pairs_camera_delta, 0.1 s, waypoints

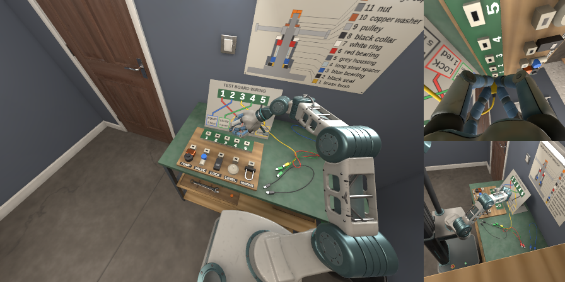R 122 -64 769, -62 31 72, -78 -9 -62, 16, tips 0 -16 155, 15 0 155, 0 19 157, -21 0 157. Base. Head 20 52. Camera 707, 0 -61 -79

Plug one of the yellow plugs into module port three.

position x=-12 y=+9 z=+18 rotation rx=+5.4 ry=-2.8 rz=-6.4 grip=-15 thumb thumb_x=+0 thumb_y=-1 thumb_z=+0 index index_x=+1 index_y=+0 index_z=+0 middle middle_x=+0 middle_y=-6 middle_z=-2 ring ring_x=+6 ring_y=+0 ring_z=-2 | base forward=+1 left=+0 turn_left=+0.0 | head pan=-0.4 tilt=-0.2
